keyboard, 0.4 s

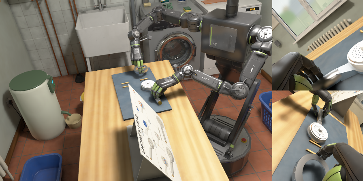R -55 843 1423, 1 100 -1, 8 -1 -100, 88, tips 15 -4 124, 24 99 125, 6 99 125, -9 40 58, -21 41 53. L 31 869 1144, -47 87 -14, 83 49 26, 19, tips 15 -29 124, 22 -62 126, 4 -63 125, -13 -61 122, -27 -58 110. Base. Camera 1766, -6 58 81, 100 10 0

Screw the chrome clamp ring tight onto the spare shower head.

R> d14 r30 s70 q12 j1 x15 ring -1 1 -1 little 0 1 -2 L> x15
